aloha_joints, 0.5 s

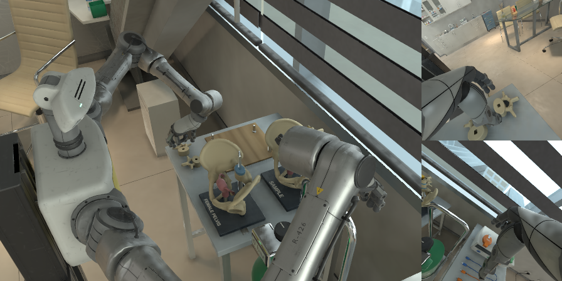R joints 60 92 -18 97 -90 93 -156, 531 -417 465, 0 0 -100, 100 0 0, 104, tips 9 -10 133, 25 112 135, 7 113 135, -11 113 131. L joints 73 75 -93 119 107 -95 -124, 429 406 62, 1 20 -98, 100 -8 -1, 60, tips 12 -13 134, 26 -89 136, 7 -89 135, -11 -43 71. Torso joints 670. Base. Camera 120 -849 1117, 25 73 -64, 93 -37 -7
[1.281, 1.302, -1.621, 2.081, 1.867, -1.656, -2.171, 0.58, 0.012, -0.013, 0.134, 0.026, -0.089, 0.136, 0.007, -0.089, 0.135, -0.011, -0.043, 0.071, 1.044, 1.606, -0.308, 1.700, -1.572, 1.627, -2.731, 1.00, 0.009, -0.010, 0.133, 0.025, 0.112, 0.135, 0.007, 0.113, 0.135, -0.011, 0.113, 0.131, 0.670, 0.000, 0.000, 0.000]

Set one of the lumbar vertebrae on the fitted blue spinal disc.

[1.266, 1.302, -1.627, 2.083, 1.839, -1.643, -2.166, 0.58, 0.013, -0.013, 0.134, 0.026, -0.089, 0.136, 0.007, -0.089, 0.135, -0.011, -0.043, 0.071, 1.044, 1.606, -0.308, 1.701, -1.572, 1.627, -2.731, 1.00, 0.009, -0.010, 0.133, 0.025, 0.112, 0.135, 0.007, 0.113, 0.135, -0.011, 0.113, 0.131, 0.670, 0.000, 0.000, 0.000]
